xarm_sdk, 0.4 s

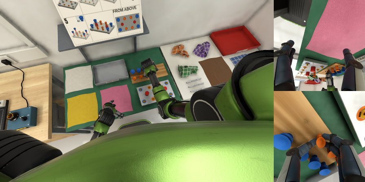R 550 -231 841, -8 5 -100, -84 53 9, 9, tips 0 -13 143, 12 15 145, -12 12 145. L 301 83 882, 12 -32 -94, 94 35 0, 126, tips 0 75 145, 12 -74 147, -12 -74 147. Base. Head -15 69. Camera 86 -14 1730, 35 -9 -93, -26 -97 0
right.set_servo_cartesian([550.3, -231.4, 840.8, 174.9, -0.2, -122.4])
right.set_gripper_position(60)
right.move_thumb(0.0, -12.5, 142.7)
right.move_index(11.5, 15.2, 145.1)
right.move_middle(-11.5, 11.8, 145.3)
left.set_servo_cartesian([300.7, 82.7, 882.3, 179.9, 20.2, 110.3])
left.set_gripper_position(850)
left.move_thumb(0.0, 75.2, 145.4)
left.move_index(11.5, -74.1, 146.5)
left.move_middle(-11.5, -74.1, 146.5)
base.move(0.0, 0.0, 0.0)
head.move(-14.9, 68.7)

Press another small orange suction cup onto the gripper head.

right.set_servo_cartesian([549.1, -232.2, 875.3, 175.0, -0.1, -122.4])
right.set_gripper_position(0)
right.move_thumb(0.0, 10.0, 131.1)
right.move_index(11.5, -6.4, 135.4)
right.move_middle(-11.5, -8.3, 135.8)
base.move(0.1, 0.0, 0.0)
